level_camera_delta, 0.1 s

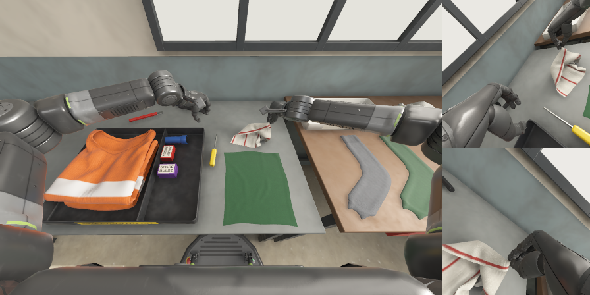R 228 467 504, 0 98 17, 0 -17 98, 0, tips 15 42 124, 26 50 126, 5 42 122, -10 43 56, -22 42 51. L -80 410 471, 5 99 10, -50 11 -86, 34, tips 15 -22 124, 24 -71 125, 6 -71 125, -10 -41 66, -22 -39 59. Base. Head 0 50. Camera 559, 0 80 60, 100 0 0

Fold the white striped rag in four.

R499500505501499500501t505532483i492481491m499489493r500500500l501499501 L516502497500500500501t500501500i500499500m500499500r500500500l500500500 B500500500
